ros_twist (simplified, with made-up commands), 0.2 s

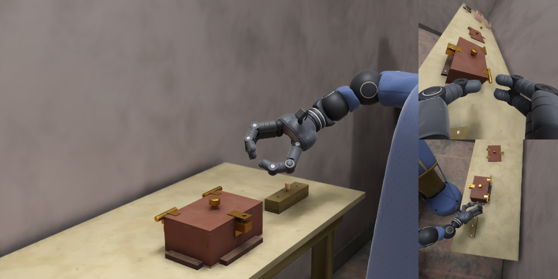R 757 116 157, -17 90 -41, 79 37 49, 24, tips 0 -24 159, 15 23 160, -15 22 160. Base. Camera -451 551 562, 93 -25 -26, -26 -97 -2

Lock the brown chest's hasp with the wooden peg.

twist: {linear: {x: 0.104, y: -0.190, z: -0.052}, angular: {x: 0.60, y: 0.28, z: 0.21}}
gripper: {position: 0.024}
thumb: {thumb_x: 0.000, thumb_y: 0.000, thumb_z: 0.000}
index: {index_x: 0.000, index_y: 0.000, index_z: 0.000}
middle: {middle_x: 0.000, middle_y: 0.000, middle_z: 0.000}
cmd_vel: {linear: {x: 0.000, y: 0.000}, angular: {z: 0.00}}
